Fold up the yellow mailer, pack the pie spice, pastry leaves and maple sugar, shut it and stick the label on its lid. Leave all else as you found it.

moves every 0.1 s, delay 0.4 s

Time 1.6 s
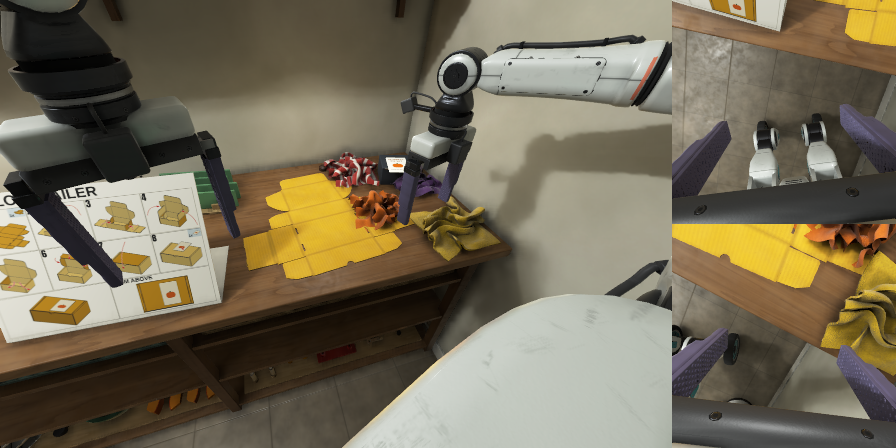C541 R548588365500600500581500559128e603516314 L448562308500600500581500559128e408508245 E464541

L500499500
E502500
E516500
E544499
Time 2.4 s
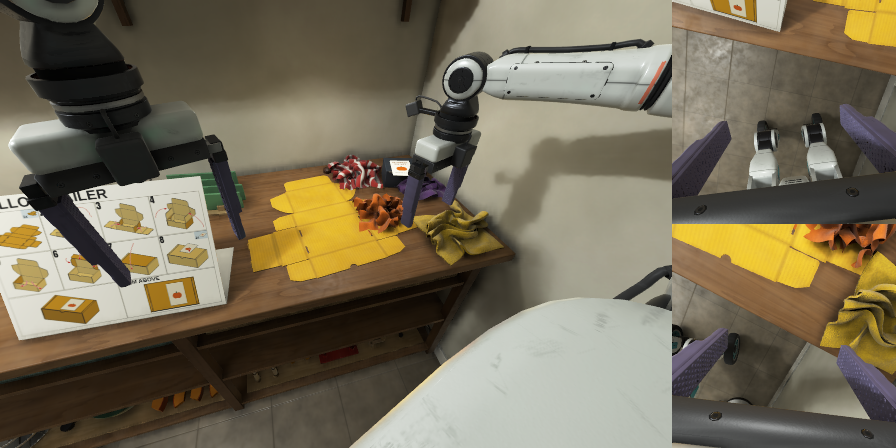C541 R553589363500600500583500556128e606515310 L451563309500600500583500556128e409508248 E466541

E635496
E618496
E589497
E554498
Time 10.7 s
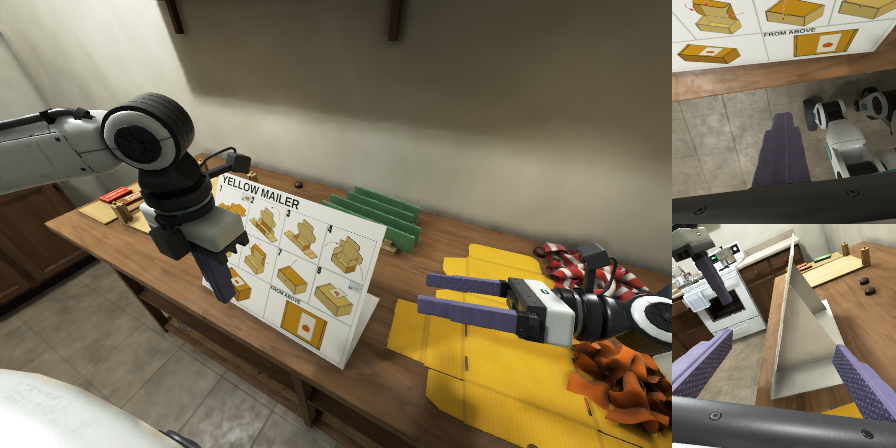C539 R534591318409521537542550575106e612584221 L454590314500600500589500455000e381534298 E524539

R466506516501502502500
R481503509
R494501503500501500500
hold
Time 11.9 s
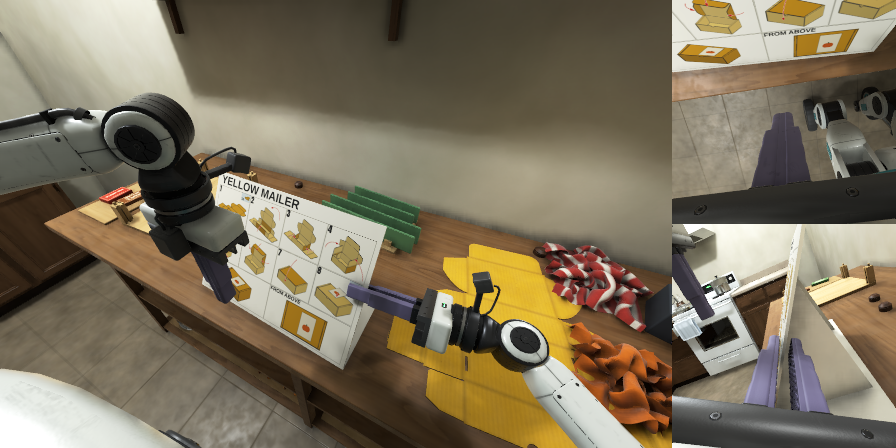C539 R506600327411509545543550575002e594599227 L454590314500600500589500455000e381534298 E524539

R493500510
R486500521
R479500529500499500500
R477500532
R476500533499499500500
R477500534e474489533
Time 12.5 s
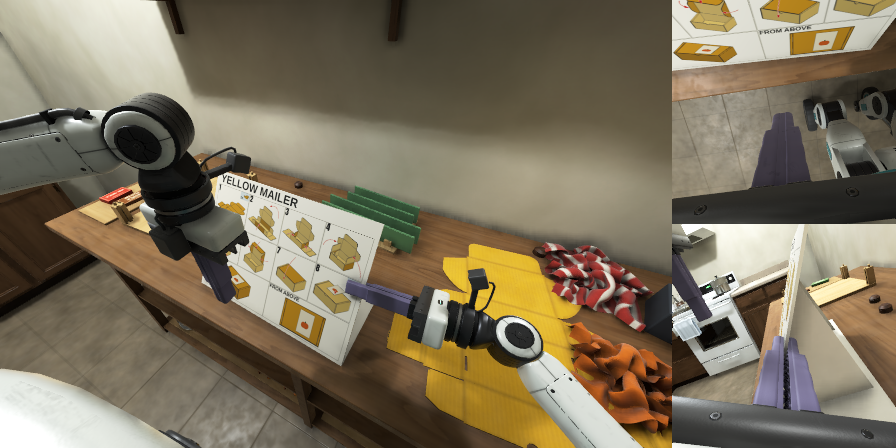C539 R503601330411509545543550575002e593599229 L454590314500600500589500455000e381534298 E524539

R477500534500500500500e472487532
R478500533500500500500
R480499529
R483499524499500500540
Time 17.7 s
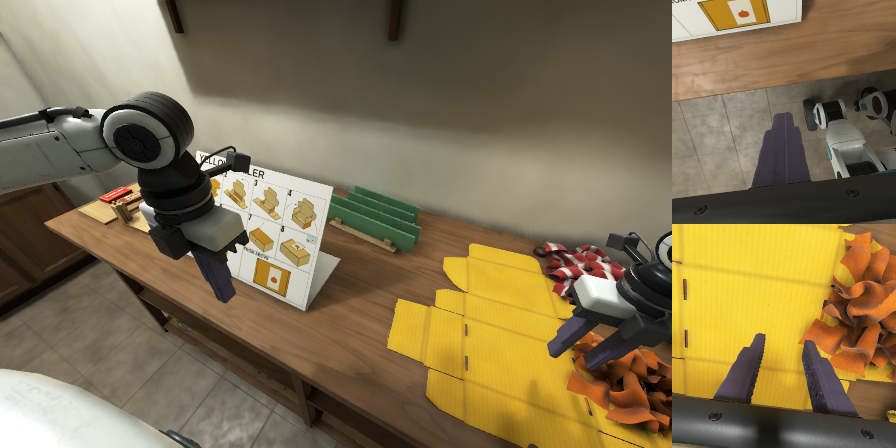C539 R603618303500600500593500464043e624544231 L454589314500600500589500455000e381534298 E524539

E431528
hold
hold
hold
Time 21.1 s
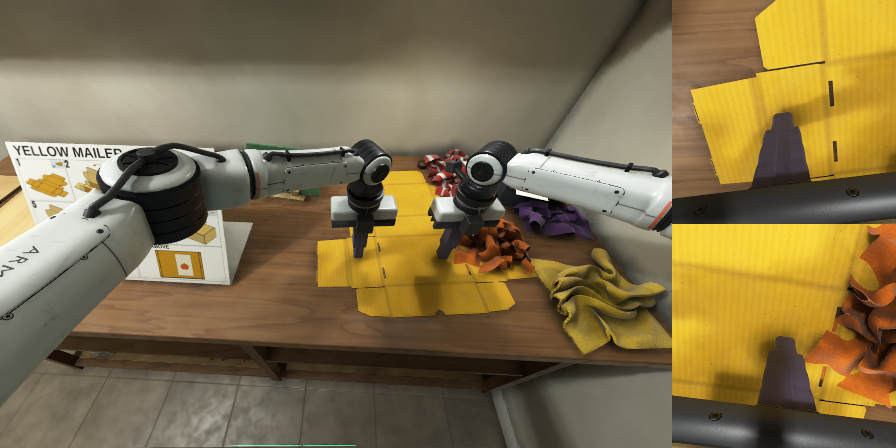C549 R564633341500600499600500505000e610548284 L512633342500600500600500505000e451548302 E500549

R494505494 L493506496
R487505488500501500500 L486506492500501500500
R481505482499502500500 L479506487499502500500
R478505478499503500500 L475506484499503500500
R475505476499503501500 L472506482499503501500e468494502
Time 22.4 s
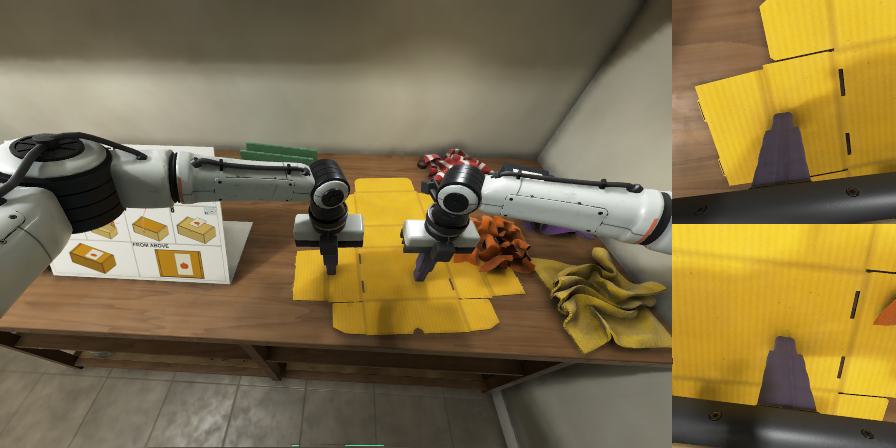C549 R547634326500600500600500499000e608549286 L495633330502600502600498498000e427544303 E500549

hold
R500502500500497500500 L500503500499497501500
R499504499500495500500 L499505499498494501500
R496504496 L496505497499496501500
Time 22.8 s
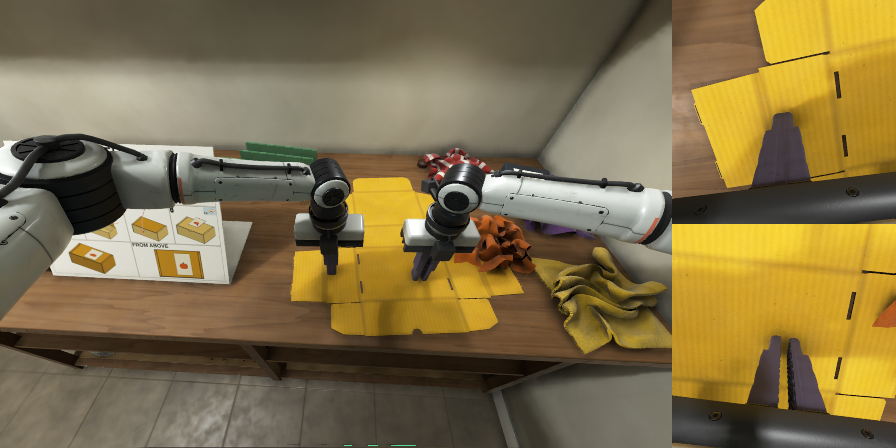C549 R547633327500600500600500499006e608549286 L496633331501600501600499498000e428544303 E500549

R492504492 L493505495
R488504488499501500500 L488505492499501500500
R486504485 L485505490499502500500
R484504483499502500500 L482505488e486497498
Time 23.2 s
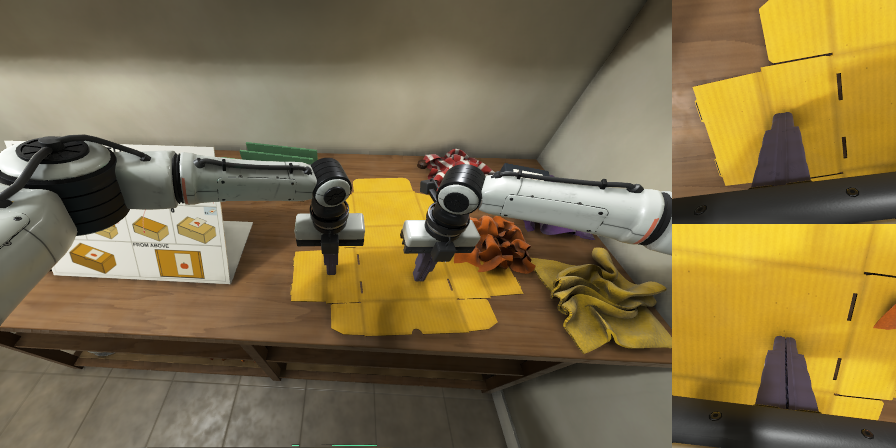C549 R547634327500600501600500503000e608549286 L496633331500600500600499503000e429545303 E500549

R483504482 L481505488499502502500
R482504481499502500500 L481505487499502501500
R482504482 L480505487499502501500
R482504481499502500500 L480505487
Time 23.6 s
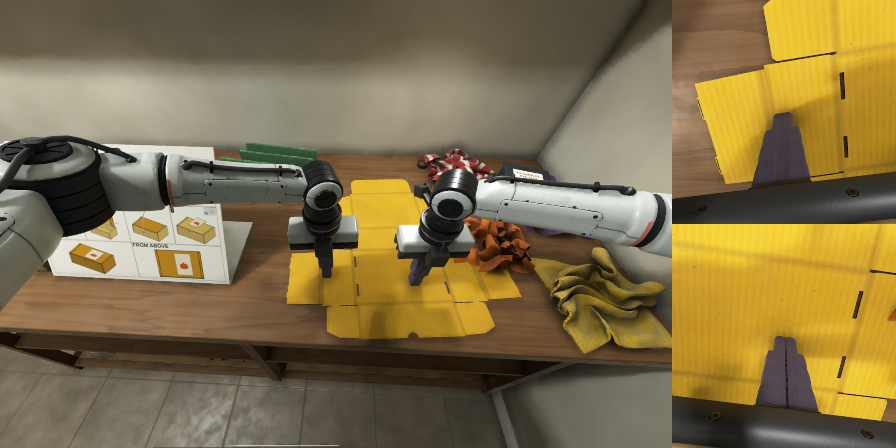C549 R543633322501600501600499502000e606550287 L492633328501600501600499502000e423544302 E500549

R482504481 L481505488500502501500
R483504482499501501500 L483505488
R484504484499502501500 L485505489499501501500
R487504487 L486505490498501501500
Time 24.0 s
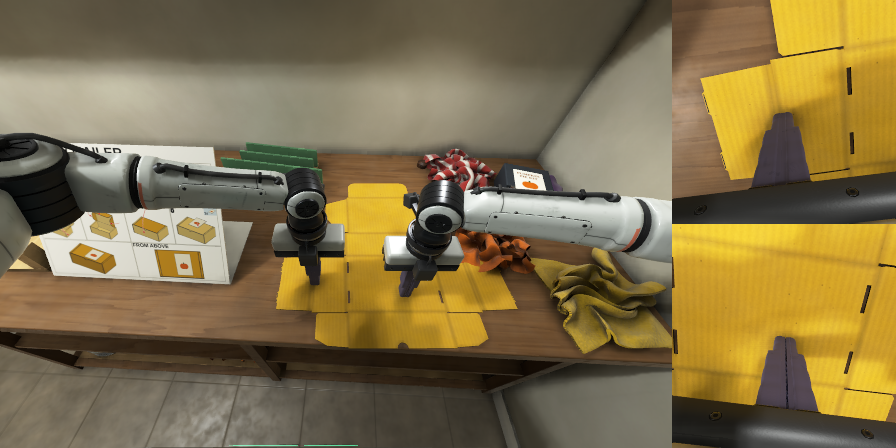C549 R536634316501600501600499499000e604551289 L486633324501600500600499499000e417543301 E500549

R489504489 L488505492
R493504492 L492505494499501500500
hold
L496505498
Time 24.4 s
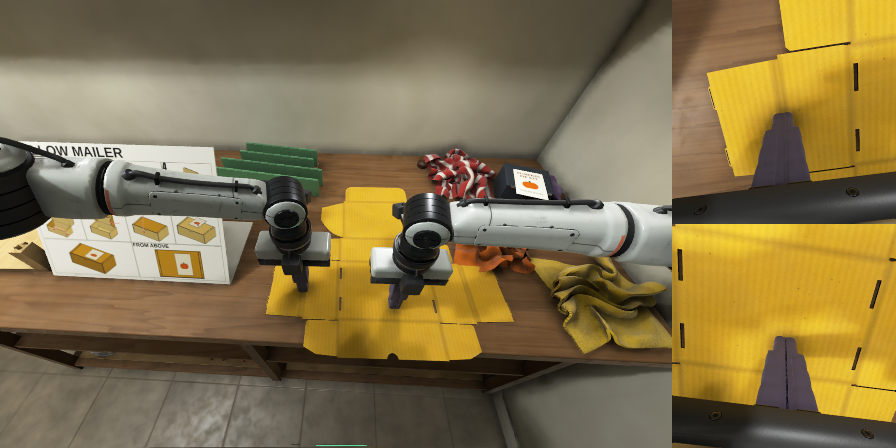C549 R530634310500600501600500497000e601553290 L480633319501600501600499497000e411542299 E500549

hold
L496505498
R496504496500501500500 L493505496
R493504493 L490505495
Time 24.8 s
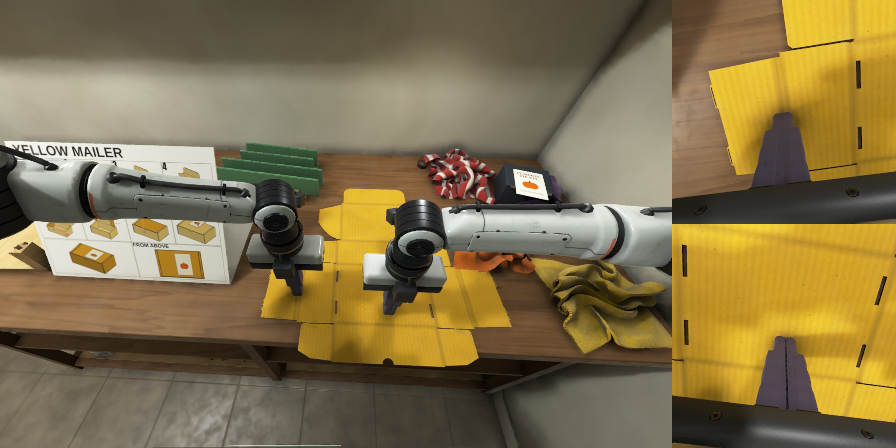C549 R527634307500600501600500496000e599554291 L477633318501600501600499496000e408542298 E500549

R490504491499501500500e491500505 L488505494500501502500
R488504491e491501505 L486505493
R489504491 L486505493499501501500
R490503492500501500500 L489505494
R494499495 L492500496
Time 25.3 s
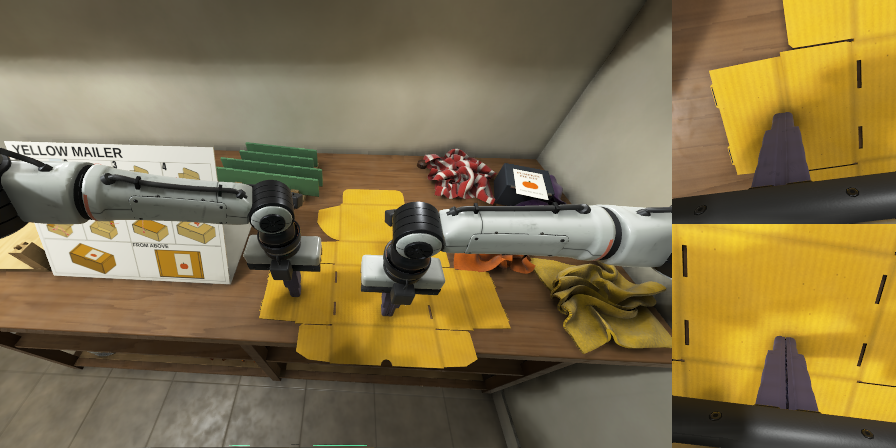C549 R526634306500600501600500495000e598554292 L476633317501600500600499496000e406542297 E500549

R499494499 L495495499e499493500
R513489510 L500491507
R529488521 L503489515
R541489529 L504489521
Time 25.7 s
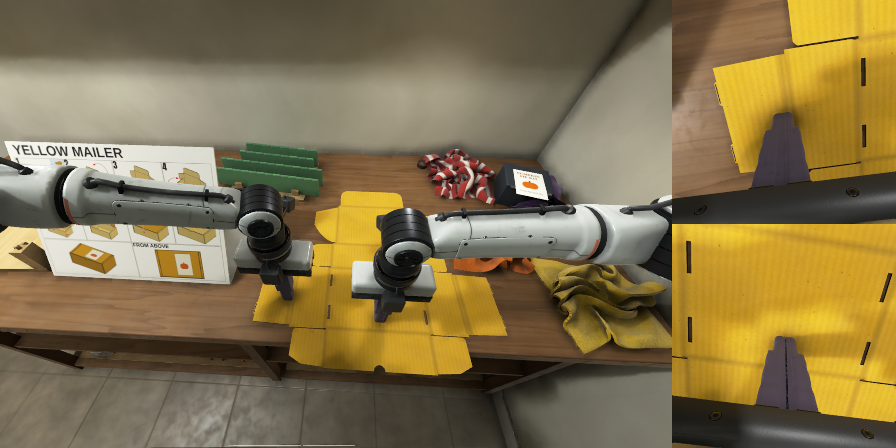C549 R522634303501600501600499494000e595555294 L472633315501600501600499495000e403541295 E500549

R547489532e531484481 L505490524
R550491533e527486481 L504492526
R551496534e523489482 L504494527
R551501534 L502499528
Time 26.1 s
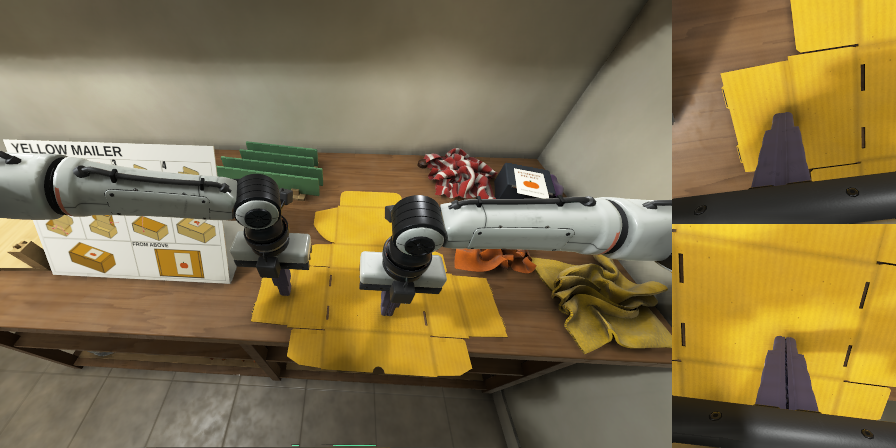C549 R527629307501600500600499494000e600552291 L471630317500600500600500495000e404538296 E500549

R550504533 L502503528
R544505529 L501504525
R536504523 L501504519
R521502513 L500503511
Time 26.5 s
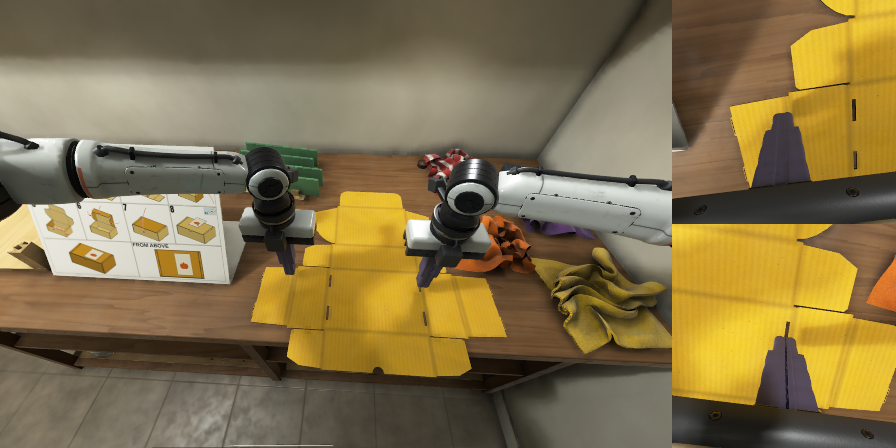C549 R551626323500600500600500494000e614546281 L473626330500600500600500495000e409538298 E500549

hold
hold
R499500500
R499502500 L500502500
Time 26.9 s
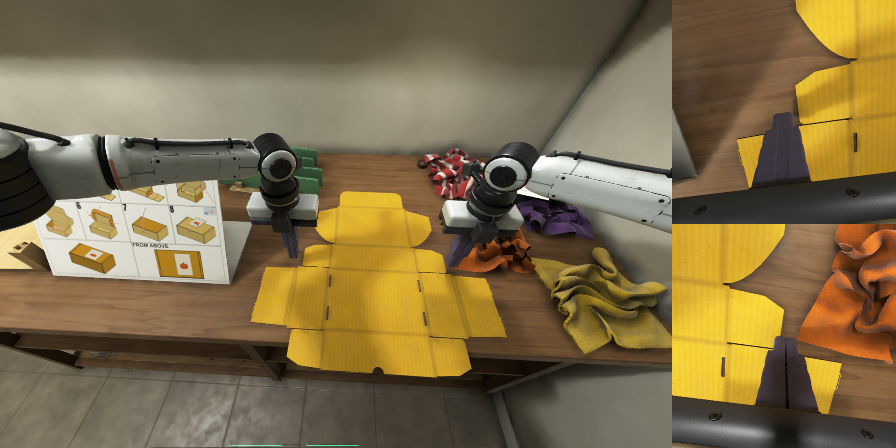C549 R568628334500600500600500494000e616546278 L474628339500600499600500495000e413540300 E500549

R498510497 L500509497
R497517494 L500517495
R497515496 L500516497
R497510499 L502510499
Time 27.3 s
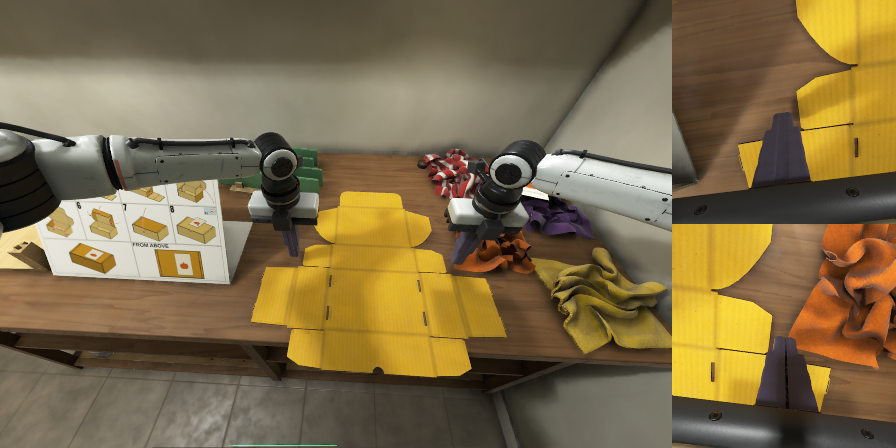C549 R570628335500600500600500494000e617546278 L474628340500600500600500495000e414540300 E500549

R495505500 L506504499
R492501500 L508502499e508498503
R493499500 L507500499
R497496501 L505497499
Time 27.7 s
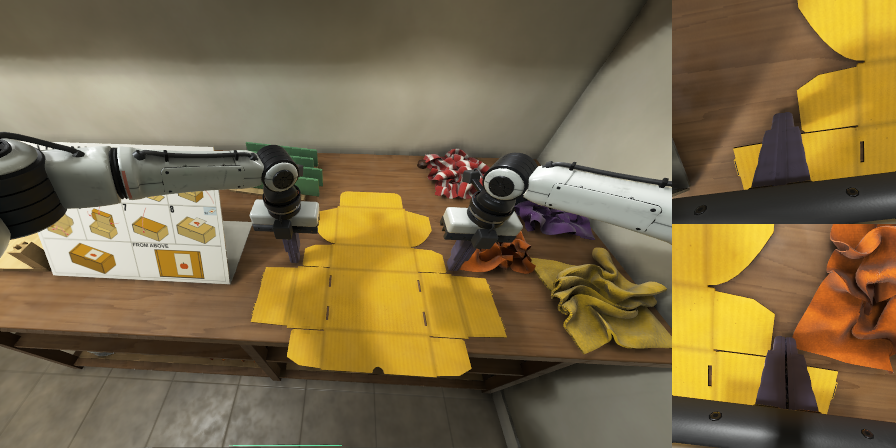C549 R568633333501600500600499494000e616548278 L474633339500600500600500495000e414543300 E500549

R497492501 L506493499
R496490500 L506490500
R495488500 L506488500
R493487501 L507488499
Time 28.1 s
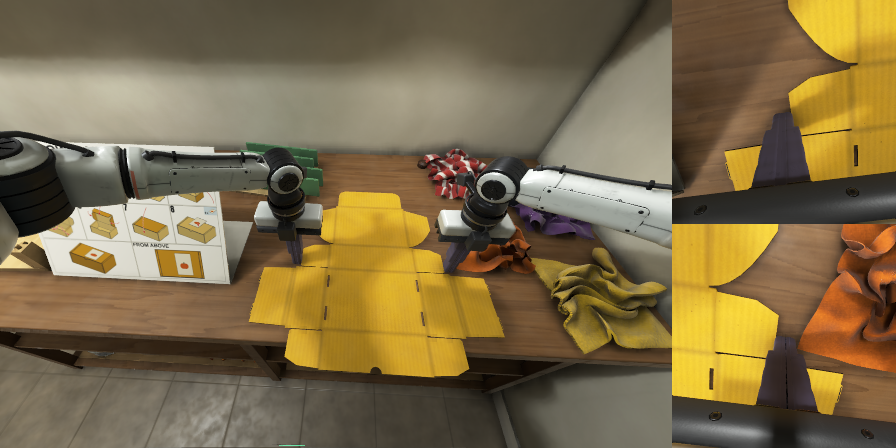C549 R567634333501600500600499494000e615549279 L475634339499600500600501495000e416542300 E500549

R491487501e499491503 L508487499
R491488501e499493502 L508487499
R499495500e502498498 L501494500
R508505499500500502500 L493505500500501498500
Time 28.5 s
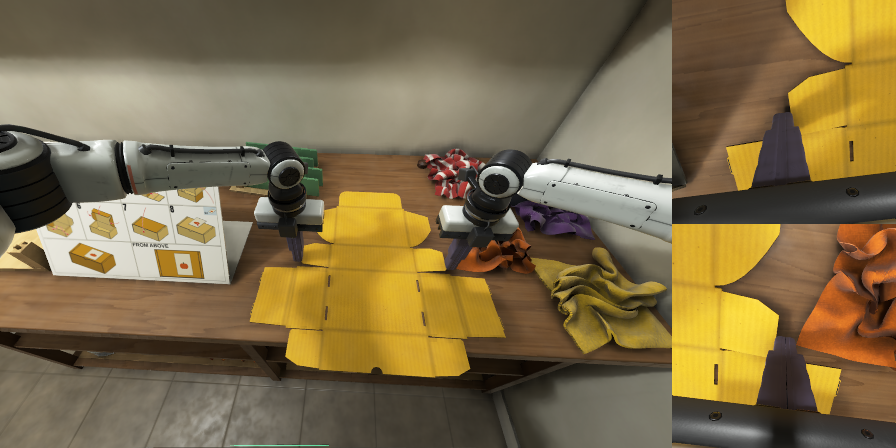C549 R566630333502600500600498494000e615547279 L476630338499600500600501495000e416540300 E500549

R509517500500500505500 L491517500499501495500
R503522500500500508500 L497522500499500492500
R496515500501500510500 L504515500500499490500
R491503501501500512500 L509503500500500489500
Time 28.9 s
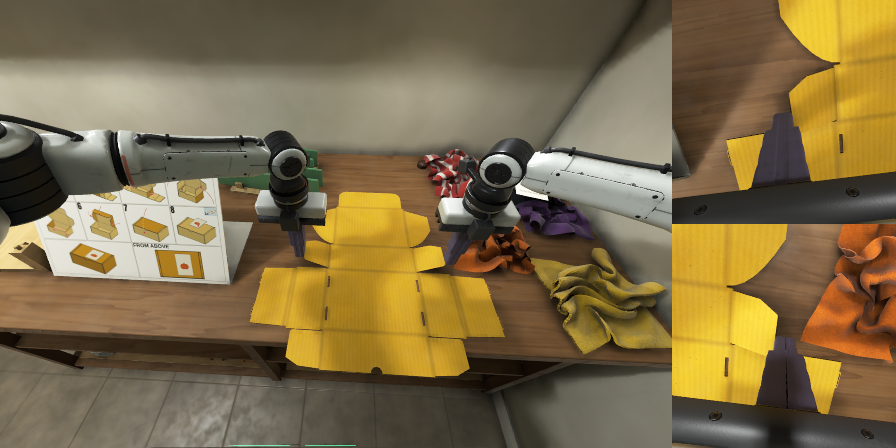C549 R565627333501600500600499494000e615545280 L477626339499600500600501495000e416539301 E500549

R490494500501500515500 L510494499499500485500
R488490500501500518500 L513490498499500482500
R485489501502500519500 L515489498499500480500
R481489501502499519500 L518489498499501481500e483508489
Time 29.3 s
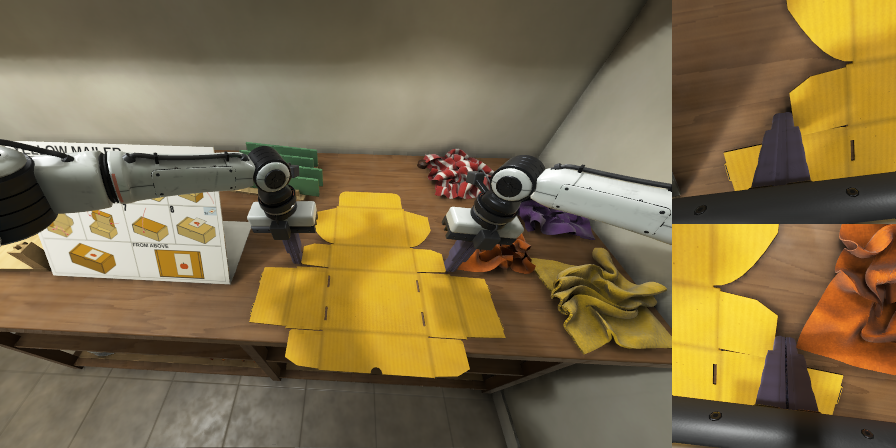C549 R567633333491600500599509494000e618549276 L475634338510600499599490495000e410544298 E500549

R475490501501499516500 L523490498499501485500
R469492501501499511500 L529492497499500490500
R472494502500500503500e494497510 L527494499500499497500
R468494501500500498500e489496517 L531494498500500502500
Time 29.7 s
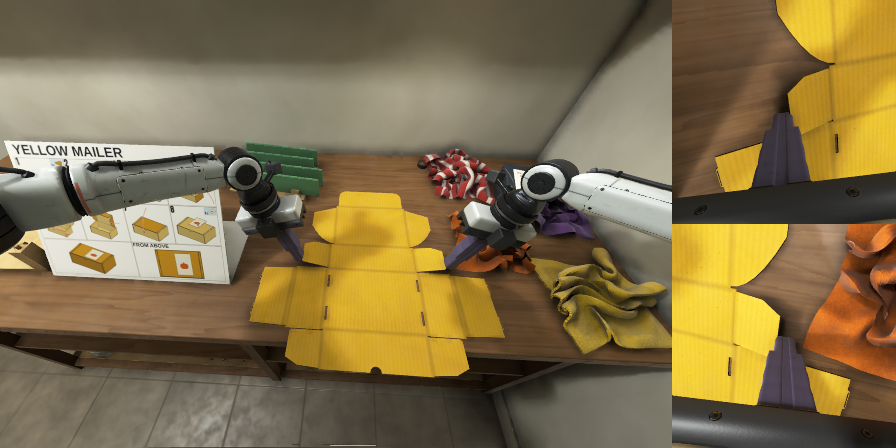C549 R565629334466594502594534493000e624550268 L478629339535594498593465495000e398548292 E500549

R467497502500500494500 L532497498500500506500
R470501502500500492500 L530502498501500508500
R474506502500500493500 L527506498501500507500
R478511501500500495500 L523511499501500505500
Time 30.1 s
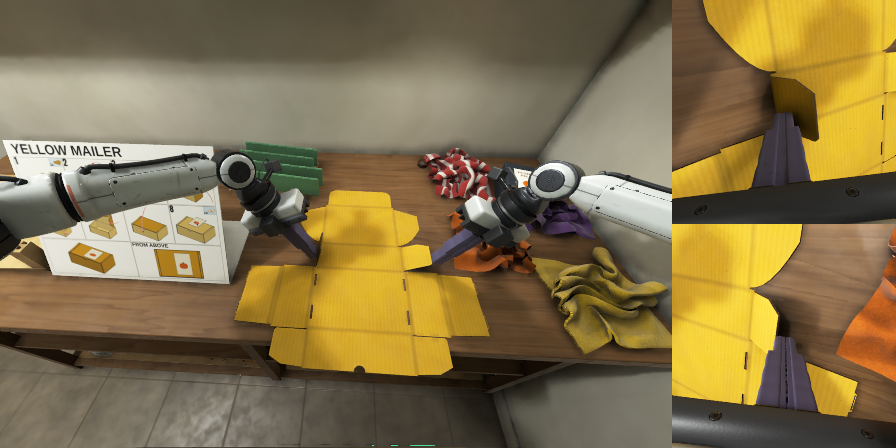C549 R555626334455589502589545494000e623550269 L487626338545589497589455495000e401549293 E500549

R483515501 L516515499
R489516501 L511516499
R495510501500500500500 L505510500500500500500
R500500500 L500502500
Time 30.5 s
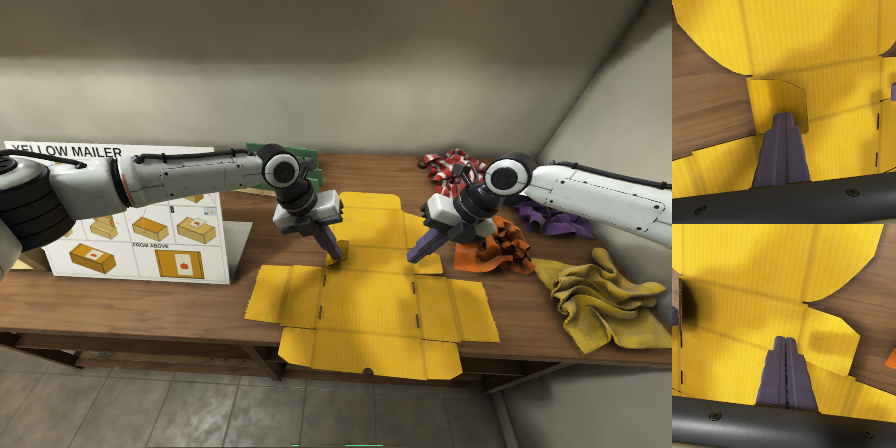C549 R541627335464593502593536494000e616551278 L501627337536593498593464495000e414548299 E500549

R512485499 L488489500
R525472499500500499500 L474475501500500501500
R539473498500500494500 L460472503501500506500e476476496
R547482494499500489500 L453481500500500511500e479476495
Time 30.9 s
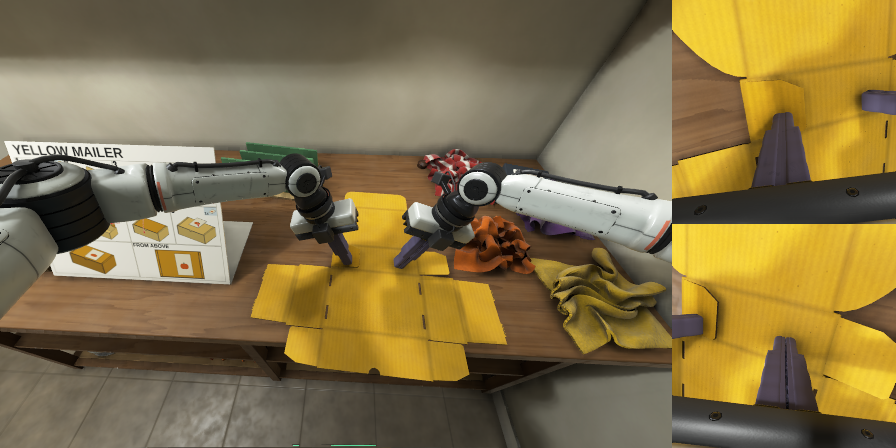C549 R536633335466594502594534494000e611553282 L506632337534594498594466494000e421550301 E500549

R543494481498500487500 L456493487500500513500e481481494
R533502466498500487500 L463503470500500513500e482487493
R525507451499500488500 L468507454500500512500e481489492
R520509441499500489500e519495472 L473508444500500511500e482491492
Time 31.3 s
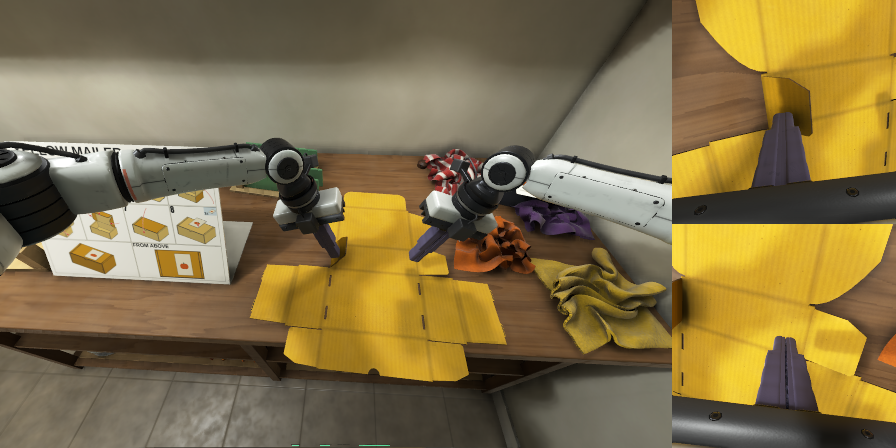C549 R546624334470595502595530494000e617548278 L496624337531595499595469494000e413544299 E500549

R513510435499500491500e517497471 L479510438500500509500e486495493
R506509436499500493500e514497474 L485509437500500507500
R504509442499500495500 L489508442500500505500
R503506453499500497500 L492506454499500504500
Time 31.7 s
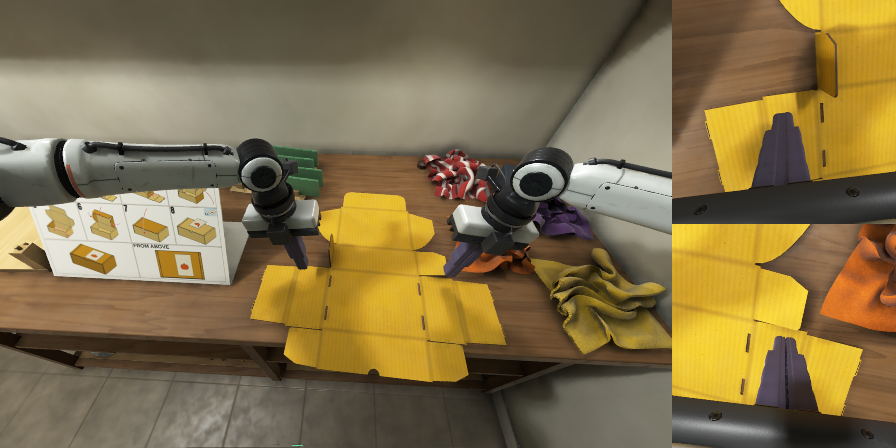C549 R562623321488599501599512494000e624544269 L479623325513599500599487494000e404537296 E500549

R501504472 L495504473
hold
hold
hold
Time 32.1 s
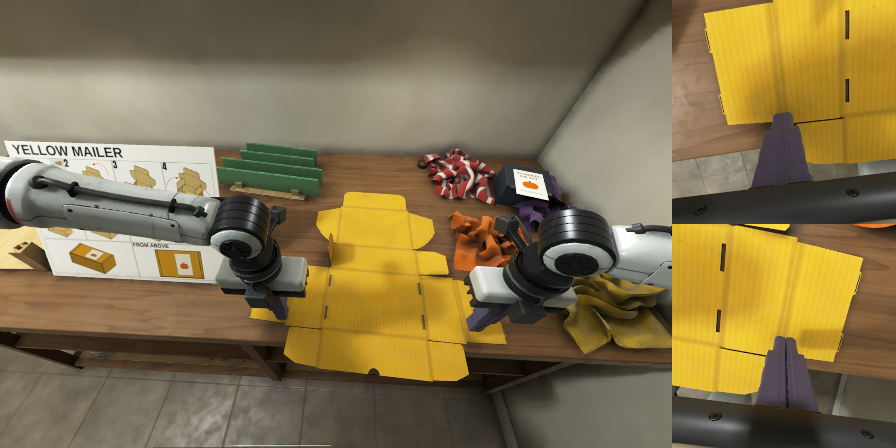C549 R566627294499600501600501494000e631543257 L472627299502600501600498495000e399536293 E500549

R497509496500502500500 L499510503500503500500
R495518492500504500500 L498518505500505500500
R495517494 L499516504
R497510498 L501510502
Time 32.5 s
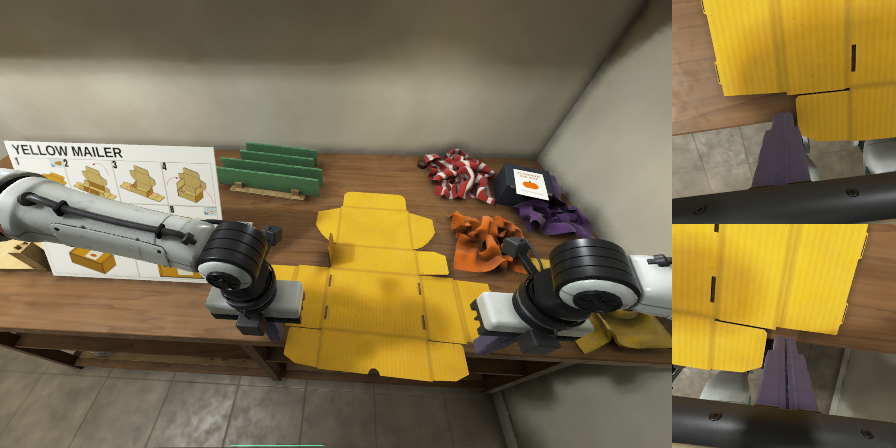C549 R566628286500600500600500494000e632543254 L470628292500600500600500495000e399537293 E500549

R495504500 L505505500
R492501501 L508502499
R494499501 L509500499
R498496501 L506497499
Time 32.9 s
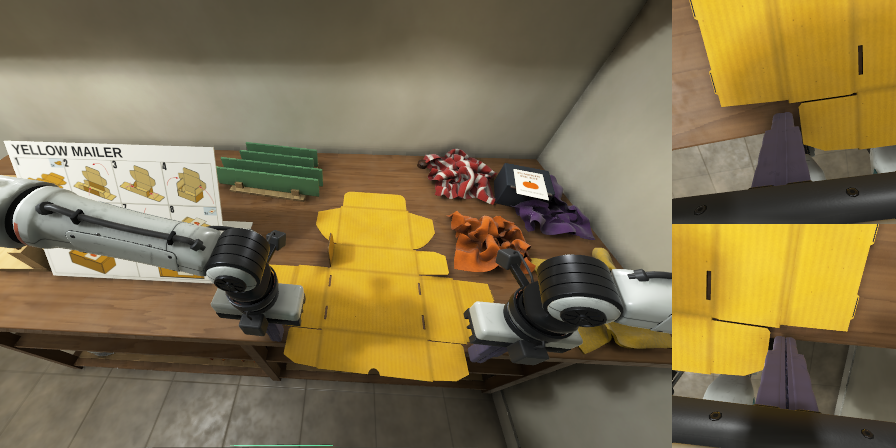C549 R565634284500600500600500490000e631546255 L470634294500600500600500490000e399541293 E500549

R498493500500500500500 L504493500
R497490500 L504490500
R496489501 L504489500e502491501
R495488501 L506487500
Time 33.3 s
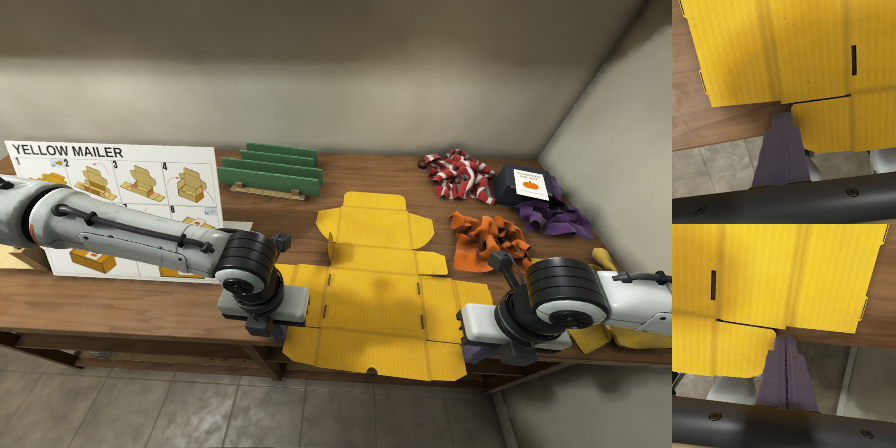C549 R563634284500600500599500490000e630547258 L472634294499600500600501490000e402541294 E500549

R493487501 L507486499
R493487501 L507487499
R501495500 L499495500
R510505499500500502500 L491504501500500498500
